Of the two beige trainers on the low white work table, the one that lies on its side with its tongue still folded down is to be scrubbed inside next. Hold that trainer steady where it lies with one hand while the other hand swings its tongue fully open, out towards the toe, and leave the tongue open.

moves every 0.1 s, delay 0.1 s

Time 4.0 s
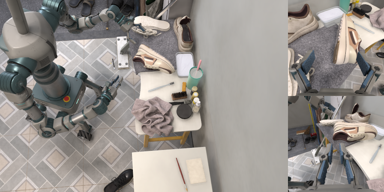C568 R464876431547522586588494453008e365882360 L496873494569558457444504417096e394887525

R520514526499513505491 L534504463513504512500e562493449
R519516525499513505500 L533504463513503512500e556485461
R519516526499513504500 L533503462513502511500e553479473
R518517526499513503500 L532502463513501510500e549475477
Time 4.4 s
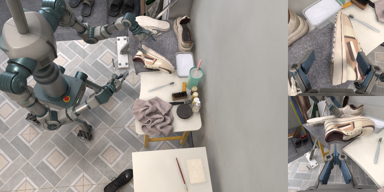C568 R473883443560527575578499438000e368886373 L512876477555577467439510421096e419881508

R517518526500513503500 L532502462513500510500e546471474
R517517526500513502500 L531501461514499509500e542468463
R516517525500513502500 L527501463513498508500e534468457
R512513519501511501500 L520499469510498506500
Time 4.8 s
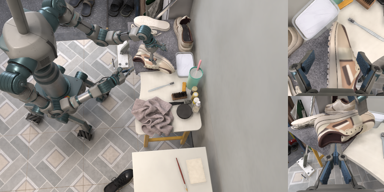C568 R481892454572529563565501424000e368888393 L526877461543589485438516423096e437868493

R507508512500507501500 L513498479506499504500
R502504506500504501500 L506499490503499502500
hold
hold
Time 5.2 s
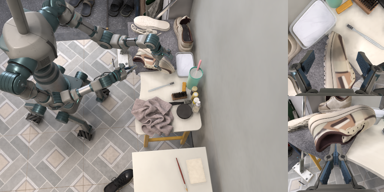C568 R483894458576529558560503420000e367888400 L530877456539592491438519424096e442862487

hold
hold
hold
R499497499 L498498499
R499496499 L498497499
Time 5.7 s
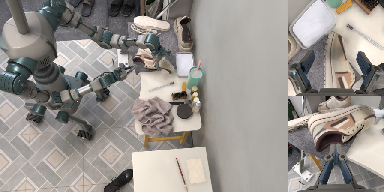C568 R483894458576530558560503420000e366888400 L529877456539592491438519424096e441862487

hold
hold
hold
R502500502 L501507501
R506502505 L503516501500501500493
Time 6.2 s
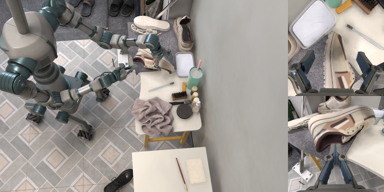C568 R483894458576530558560503420000e367887401 L529877456539592491438519424096e441862487

R511504509499500500500 L505522502
R514506511 L506523501500500499490
R514505511 L507521499
R512505510 L506518498
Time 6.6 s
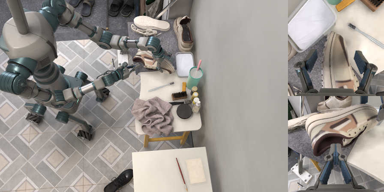C568 R489897462576530558560502420000e373885403 L532888456539592491438519424084e440864488

R512503510 L504512498
R511503510 L502508499500500500460
R511502510 L501502499500500500460
R510503508 L500499499500500500460
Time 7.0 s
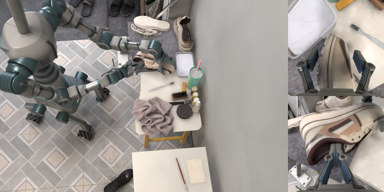C568 R494899466576530558560502420000e379882406 L534894456539592491438519424069e440863487

R508502506 L499497499500500499460
R505500504 L499497499500500499490
L499498499500500500490
L499498499500500500490
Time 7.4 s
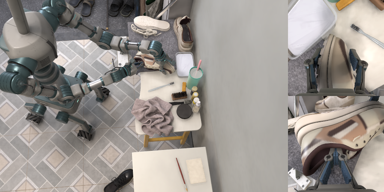C568 R498901469576530557560502420000e383880407 L535893456539592491438519424064e440863487

R499498499
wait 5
L499497500
hold
hold
R500498496 L499497499
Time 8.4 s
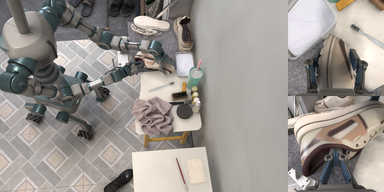C568 R498901469576530557560502420000e383880407 L535893456539591490438519424064e440864487

R501498491500499500500
R500499486
R498500482
R497500477499500502500
